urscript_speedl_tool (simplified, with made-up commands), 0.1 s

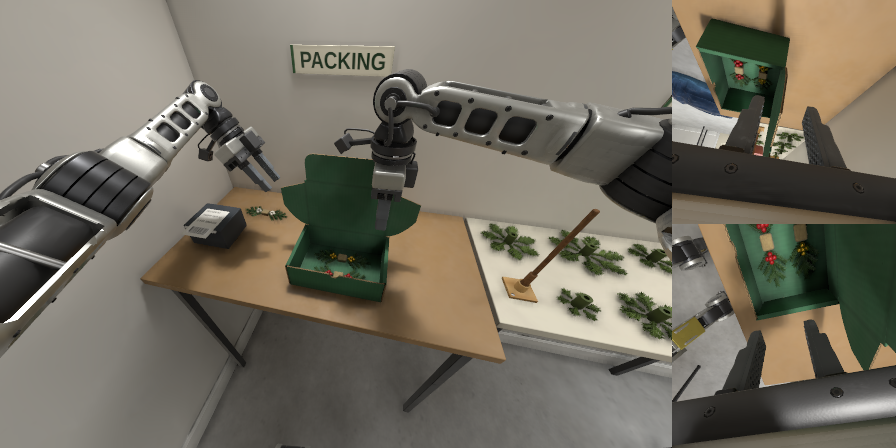R 91 285 342, 1 100 -3, 21 3 98, 40. L -165 294 488, 55 83 -12, 22 0 98, 40. Base. Head 3 42. Camera 500, 0 67 74, 100 0 0

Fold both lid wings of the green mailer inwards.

right: speedl(in_tool([-0.156, 0.174, -0.079, -0.10, 0.32, -0.01]), a=5)
right: rq_move(162)
left: speedl(in_tool([0.000, 0.000, 0.000, 0.00, 0.00, 0.00]), a=5)
left: rq_move(162)
set_base([0.000, 0.000, 0.00])
set_head([0.00, 0.00])
